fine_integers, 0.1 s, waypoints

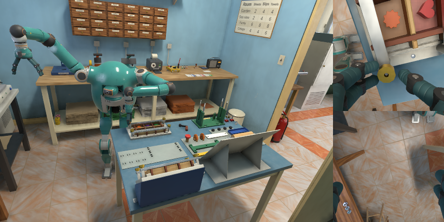R 373 -481 407, 0 0 -100, 0 100 0, 126, tips 0 -75 146, 12 74 147, -12 74 147. L 412 127 77, 1 -1 -100, 100 -10 1, 27, tips 0 23 146, 12 -21 146, -12 -21 147. Base. Camera 1650 128 805, -87 19 -45, 17 98 9
37306,-48123,40726,15,31413,15,12610,0,-7489,14558,1152,7364,14674,-1151,7364,14674,41181,12712,7703,23201,21075,5,2682,0,2266,14572,1152,-2129,14636,-1152,-2123,14697,0,0,0

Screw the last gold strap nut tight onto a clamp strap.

37261,-48137,40792,5,31410,3,12610,0,-7487,14560,1152,7360,14675,-1151,7360,14675,41006,12922,7686,11195,29337,-99,2531,0,2007,14569,1151,-1929,14684,-1151,-1864,14698,14,4,-1
